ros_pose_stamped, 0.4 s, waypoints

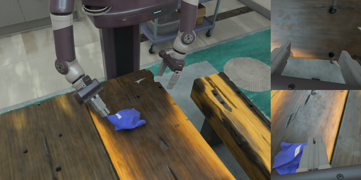R 491 -330 156, 69 33 -65, 43 -90 0, 3. L 378 -1 92, 6 -41 -91, -99 9 -10, 94. Camera 1054 -474 865, -63 30 -72, 43 90 0
right_pose: {position: {x: 0.4909, y: -0.3304, z: 0.1558}, orientation: {x: -0.885, y: -0.200, z: -0.410, w: 0.094}}
right_gripper: {position: 0.0026}
left_pose: {position: {x: 0.3785, y: -0.0015, z: 0.0924}, orientation: {x: 0.651, y: -0.729, z: 0.174, w: 0.116}}
left_gripper: {position: 0.0940}

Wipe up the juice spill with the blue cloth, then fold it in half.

right_pose: {position: {x: 0.4908, y: -0.3303, z: 0.1560}, orientation: {x: -0.885, y: -0.201, z: -0.410, w: 0.094}}
right_gripper: {position: 0.0000}
left_pose: {position: {x: 0.4035, y: -0.0739, z: 0.1220}, orientation: {x: 0.731, y: -0.572, z: 0.305, w: 0.212}}
